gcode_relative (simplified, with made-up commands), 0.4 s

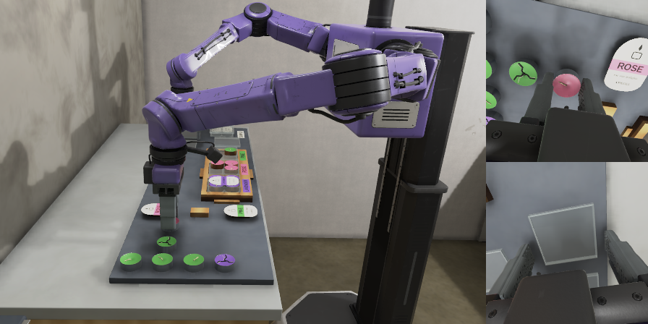R 558 -212 50, 0 0 -100, 100 -4 0, 94. L 557 332 47, 0 0 -100, -4 -100 0, 35. Base. Camera 493 1081 454, -10 -93 -36, -100 9 4

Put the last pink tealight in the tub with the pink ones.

T2 G91 G1 X-23.7 Y-64.1 Z24.3 A0.0 B0.0 C0.0 S32.4
